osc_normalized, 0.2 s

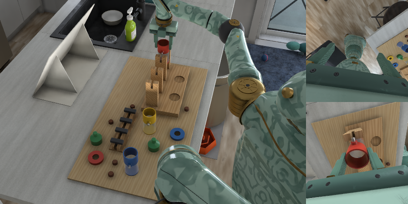R 77 -779 1103, -4 -5 -100, -80 60 0, 51. L 435 49 1297, 0 0 -100, 0 -100 0, 110. Base. Camera 599 312 1983, -28 -64 -71, -92 40 0

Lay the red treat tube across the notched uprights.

[0.005, 0.004, -0.017, 0.000, 0.000, 0.000, 0.32, 0.000, 0.000, 0.000, 0.000, 0.000, 0.000, -1.00, 0.000, 0.000, 0.000]
